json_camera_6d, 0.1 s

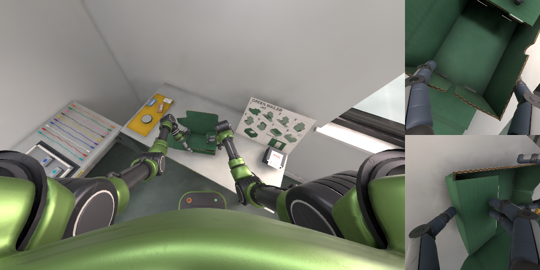R 78 62 966, -43 35 83, -88 -35 -31, 59, tips 0 -39 146, 12 38 146, -12 38 146. L -96 50 999, 48 36 80, 23 83 -51, 126, tips 0 79 142, 12 -73 147, -12 -87 139. Base. Head 0 62. Camera 964, 0 -47 -88
{"right": {"position": [0.078, 0.062, 0.966], "rotation": [-0.185, 0.869, -0.459, -0.884, -0.351, -0.308], "gripper": 0.059, "thumb": [0.000, -0.039, 0.146], "index": [0.012, 0.038, 0.146], "middle": [-0.012, 0.038, 0.146]}, "left": {"position": [-0.096, 0.050, 0.999], "rotation": [0.845, -0.426, -0.323, 0.225, 0.831, -0.508], "gripper": 0.126, "thumb": [0.000, 0.079, 0.142], "index": [0.012, -0.073, 0.147], "middle": [-0.012, -0.087, 0.139]}, "base": [0.000, 0.000, 0.000], "head": [-0.004, 1.083]}

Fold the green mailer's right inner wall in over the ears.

{"right": {"position": [0.079, 0.064, 0.969], "rotation": [-0.185, 0.870, -0.457, -0.917, -0.320, -0.238], "gripper": 0.056, "thumb": [0.000, -0.036, 0.145], "index": [0.012, 0.037, 0.146], "middle": [-0.012, 0.038, 0.146]}, "left": {"position": [-0.094, 0.053, 1.000], "rotation": [0.841, -0.432, -0.325, 0.219, 0.822, -0.525], "gripper": 0.126, "thumb": [0.000, 0.077, 0.142], "index": [0.012, -0.074, 0.146], "middle": [-0.011, -0.076, 0.145]}, "base": [0.000, 0.000, 0.000], "head": [-0.004, 1.083]}
